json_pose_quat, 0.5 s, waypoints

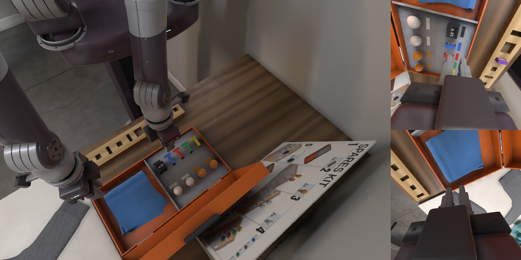R 455 -286 138, 8 5 -100, 99 -13 8, 16. L 412 -69 102, 9 0 -100, -99 -14 -9, 16. Base. Camera 698 -140 710, -41 24 -88, 50 87 0
{"right": {"position": [0.455, -0.286, 0.138], "rotation": [0.010, 0.750, 0.660, 0.046], "gripper": 0.016}, "left": {"position": [0.412, -0.069, 0.102], "rotation": [0.029, -0.756, 0.653, -0.032], "gripper": 0.016}, "base": [0.000, 0.000, 0.000]}

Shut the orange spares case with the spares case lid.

{"right": {"position": [0.484, -0.258, 0.188], "rotation": [0.002, 0.853, 0.514, 0.091], "gripper": 0.056}, "left": {"position": [0.394, 0.049, 0.118], "rotation": [0.016, -0.756, 0.654, -0.014]}}
